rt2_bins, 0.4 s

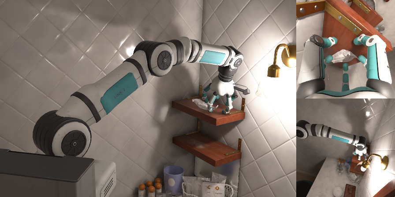R 752 -380 1335, 44 16 -88, -39 92 -2, 80, tips 0 -48 147, 44 -15 145, 28 39 147, -28 39 147, -46 -15 146. Camera -664 -382 1750, 94 21 -27, 22 -98 1

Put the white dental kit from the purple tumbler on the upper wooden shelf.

0 117 127 147 128 128 128 126 128 128 128 129 128 129 128 128 128 128 128 128 128 128 128
